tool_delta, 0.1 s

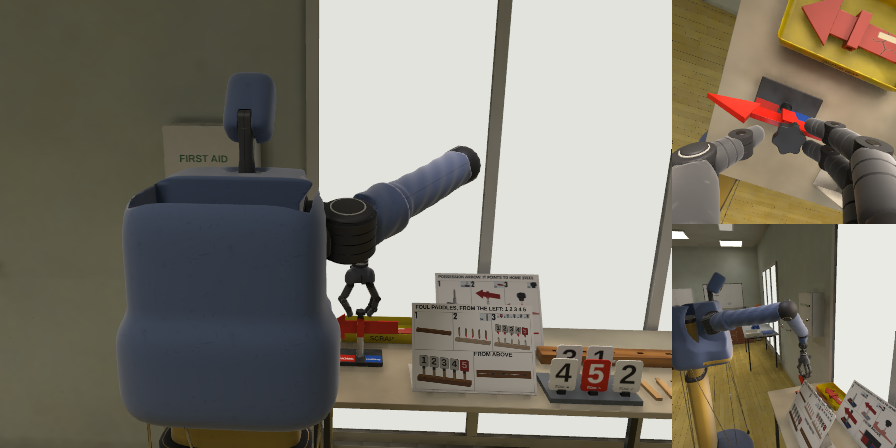R 93 838 1944, 0 100 0, 97 0 26, 48, tips 0 -36 176, 15 34 178, -15 35 178. Base. Camera 1040, 0 25 97, 100 -1 0

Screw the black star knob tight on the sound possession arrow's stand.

R500500500500500501499t500500500i500500500m500499500 B500500500
